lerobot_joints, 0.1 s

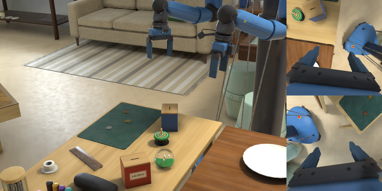R joints 2 -2 113 5 -105 99, 441 -208 197, 11 8 -99, 98 -16 9, 94. L joints -9 -3 118 2 -108 123, 423 156 218, 11 -5 -99, -91 -40 -9, 94. Torso joints 800. Base. Camera 1422 1146 768, -49 -76 -42, -83 56 -5
{"right_j1.pos": 1.7, "right_j2.pos": -1.8, "right_j3.pos": 112.7, "right_j4.pos": 4.8, "right_j5.pos": -104.7, "right_j6.pos": 98.6, "right_grip.pos": 100, "left_j1.pos": -8.9, "left_j2.pos": -3.3, "left_j3.pos": 118.1, "left_j4.pos": 1.8, "left_j5.pos": -107.8, "left_j6.pos": 123.2, "left_grip.pos": 100, "t1.pos": 800.3, "forward.pos": 0.0, "left.pos": 0.0, "turn_left.pos": 0.0}

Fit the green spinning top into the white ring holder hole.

{"right_j1.pos": 1.5, "right_j2.pos": -2.3, "right_j3.pos": 113.5, "right_j4.pos": 4.7, "right_j5.pos": -104.8, "right_j6.pos": 98.9, "right_grip.pos": 100, "left_j1.pos": -8.7, "left_j2.pos": -3.8, "left_j3.pos": 118.8, "left_j4.pos": 1.8, "left_j5.pos": -107.9, "left_j6.pos": 123.0, "left_grip.pos": 100, "t1.pos": 800.3, "forward.pos": 22.7, "left.pos": -44.5, "turn_left.pos": -6.0}
